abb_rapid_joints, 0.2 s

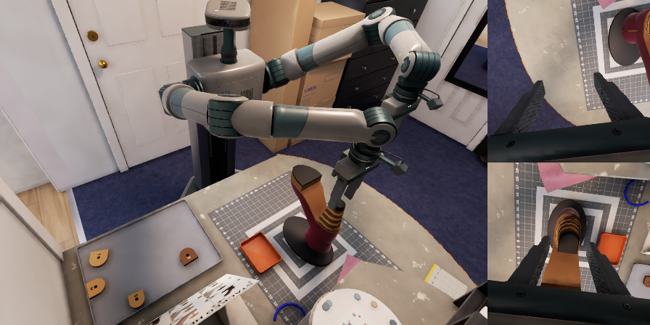R joints 113 4 -103 56 -64 94 -132, 708 7 310, 0 0 -100, 4 -100 0, 60. L joints 135 32 -124 85 -53 88 -138, 631 247 370, 0 0 -100, 3 -100 0, 81. Torso joints 569. Base. Camera 952 -505 909, -59 40 -70, 52 85 4
T_ROB_R: MoveAbsJ [113.4,3.5,-103.3,56.1,-64.2,93.7,-131.7], vmax, fine, tool0;
T_ROB_R: g_MoveTo 60.0;
T_ROB_L: MoveAbsJ [134.6,32.2,-123.9,84.8,-53.5,87.9,-137.6], vmax, fine, tool0;
T_ROB_L: g_MoveTo 80.7;
Set_torso [568.8];
Set_base [0.0,0.0,0.0];

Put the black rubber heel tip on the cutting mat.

T_ROB_R: MoveAbsJ [112.5,4.1,-103.6,57.9,-64.9,92.3,-130.7], vmax, fine, tool0;
T_ROB_L: MoveAbsJ [134.6,32.3,-123.9,84.8,-53.5,87.9,-137.6], vmax, fine, tool0;
Set_base [-0.1,0.1,0.0];
